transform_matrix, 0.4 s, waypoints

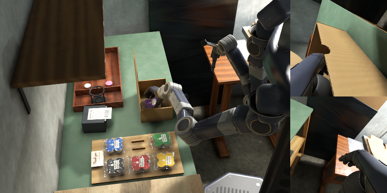R 279 -399 163, 17 0 -99, 7 -100 1, 96, tips 15 -12 123, 21 106 124, 4 106 125, -13 107 122, -28 104 102. L 560 -181 20, 46 16 -87, -33 94 0, 83, tips 15 3 124, 22 -96 125, 4 -95 125, -12 -90 122, -27 -91 108. Base. Camera 253 1030 1250, 20 -70 -69, -97 -23 -4
right matrix: 0.984 0.068 0.165 0.279 0.070 -0.998 -0.002 -0.399 0.165 0.014 -0.986 0.163; gripper: 0.096; thumb: 0.015 -0.012 0.123; index: 0.021 0.106 0.124; middle: 0.004 0.106 0.125; ring: -0.013 0.107 0.122; little: -0.028 0.104 0.102
left matrix: -0.825 -0.330 0.459 0.560 -0.287 0.944 0.161 -0.181 -0.487 0.001 -0.873 0.020; gripper: 0.083; thumb: 0.015 0.003 0.124; index: 0.022 -0.096 0.125; middle: 0.004 -0.095 0.125; ring: -0.012 -0.090 0.122; little: -0.027 -0.091 0.108
base: 0.000 0.000 0.000

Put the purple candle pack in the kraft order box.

right matrix: 0.984 0.068 0.166 0.279 0.070 -0.998 -0.003 -0.399 0.166 0.015 -0.986 0.163
left matrix: -0.825 -0.330 0.458 0.560 -0.287 0.944 0.162 -0.181 -0.486 0.002 -0.874 0.033; gripper: 0.096; thumb: 0.015 0.013 0.123; index: 0.021 -0.106 0.124; middle: 0.004 -0.106 0.125; ring: -0.013 -0.105 0.122; little: -0.028 -0.104 0.103
